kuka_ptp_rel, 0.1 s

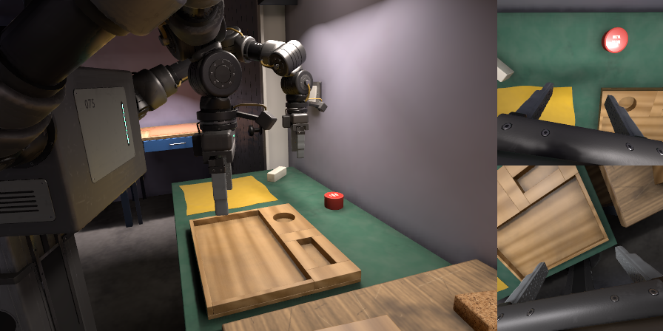R joints 119 18 -95 132 -74 23 -153, 370 -110 197, 0 0 -100, 0 -100 0, 110. L joints 121 32 -127 91 -70 26 148, 567 314 170, -1 0 -100, 4 -100 0, 84. Torso joints 725. Base. Camera 426 -625 393, -2 96 -27, 100 0 -6

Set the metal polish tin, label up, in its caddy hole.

R: PTP_REL {A1 0.03, A2 -0.05, A3 0.04, A4 0.06, A5 0.01, A6 0.01, A7 0.12}
L: PTP_REL {A1 -2.24, A2 -2.09, A3 0.14, A4 -3.15, A5 0.71, A6 -0.53, A7 0.51}
